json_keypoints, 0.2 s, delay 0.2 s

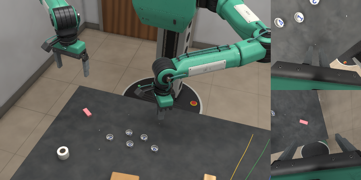R 693 -136 987, 0 0 -100, 0 -100 0, 110. L 644 206 854, 0 0 -100, -78 -63 0, 18. Camera 1351 430 1630, -68 -32 -67, -43 90 1
{"right": {"points": [693.0, -136.3, 1107.0, 692.7, -71.5, 987.0, 692.8, -201.5, 987.1]}, "left": {"points": [644.2, 205.5, 973.6, 629.5, 193.6, 853.6, 658.9, 217.5, 853.6]}}

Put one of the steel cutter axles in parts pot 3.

{"right": {"points": [692.8, -136.2, 1107.1, 692.6, -71.3, 987.0, 692.7, -201.3, 987.2]}, "left": {"points": [643.9, 207.6, 951.4, 629.0, 196.4, 831.4, 659.9, 218.2, 831.5]}}
